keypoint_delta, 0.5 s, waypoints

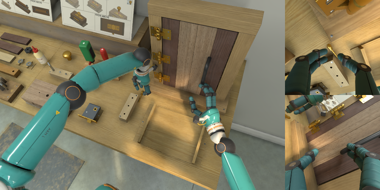R 153 747 442, -28 -3 96, 44 -89 10, 74, tips 0 -46 146, 12 44 146, -12 47 147. L -84 836 530, -9 100 0, 57 6 -82, 25, tips 0 22 145, 12 -21 147, -12 -20 147. Base. Camera 1714, -8 86 51, 100 10 0

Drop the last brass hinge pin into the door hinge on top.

R500500501502498500498506500i500534494m500464491 L487498505534499511504503493t500500500i500500500m500500500 B500500500
